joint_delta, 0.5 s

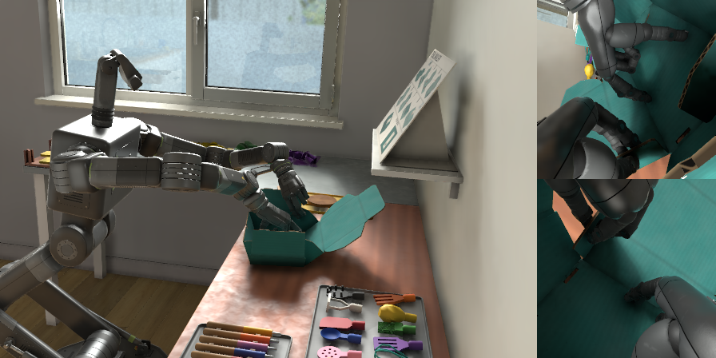R joints 108 16 -114 90 59 -52 88, 592 14 15, 2 11 -99, 99 10 3, 96, tips 15 -11 123, 23 101 125, 7 106 124, -10 40 66, -21 39 60. L joints 72 32 -50 83 72 -62 -57, 653 120 72, 53 4 -84, -11 99 -2, 0, tips 15 -39 124, 27 -50 125, 7 -51 123, -10 -42 56, -22 -42 51. Torso joints 193. Base. Camera 729 -1595 731, -10 95 -30, 99 12 4

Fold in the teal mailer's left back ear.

R487497494494507502500488t503515503i500500500m498477502r500500500l500500500 L499504496514500488508500t506470485i492516491m498509495r500500500l500500500 T499 B500500500
